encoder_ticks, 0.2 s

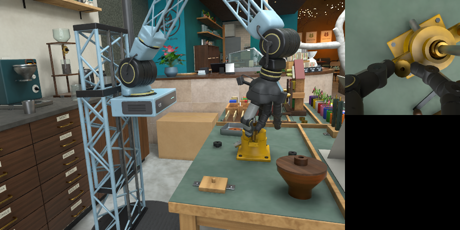R joints 21 34 -11 105 11 60 -94, 566 -260 111, -23 21 -95, 56 83 4, 21, tips 0 -23 175, 30 96 176, 0 21 177, -30 103 174. Torso joints 480. Camera 544 -1109 349, -28 94 -21, 96 27 -6
2286,2438,1927,3238,2171,2730,976,21,0,-23,175,30,96,176,0,21,177,-30,103,174,480

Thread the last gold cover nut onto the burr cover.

2287,2441,1926,3238,2178,2727,987,6,0,-6,168,30,96,176,0,-5,166,-30,108,170,480
